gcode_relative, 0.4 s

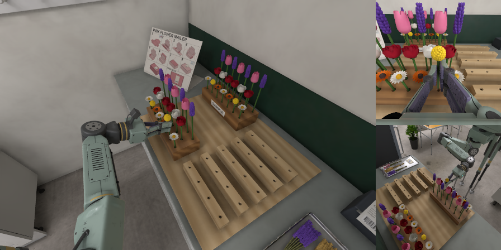R 794 192 168, 94 1 -33, 1 -100 0, 5. Base. Camera 670 -238 645, 31 60 -74, 88 -48 -2

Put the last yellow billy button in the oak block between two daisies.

G91 G1 X-0.7 Y-0.4 Z-6.0 A0.0 B0.0 C0.0 S5.3
